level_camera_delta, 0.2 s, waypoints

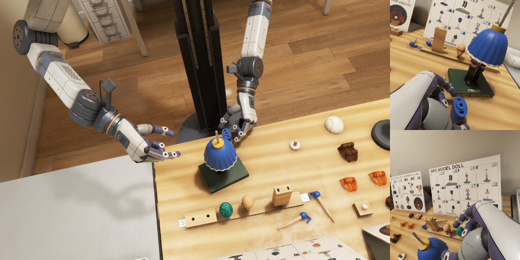R -152 618 379, 79 57 20, 25 0 -97, 29, tips 15 16 124, 15 77 125, 6 44 74, -10 40 66, -21 40 59. L -15 820 530, -68 60 -42, -52 0 85, 38, tips 15 -10 124, 15 -83 126, 7 -43 74, -10 -40 66, -22 -39 59. Base. Camera 861, -13 82 55, 99 15 0

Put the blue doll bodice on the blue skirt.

R500500500500500500499t500500500i500500500m500500499r500500500l500500500 L497504498500500500499t500500500i500500500m500500500r500499500l500500500 B500500500
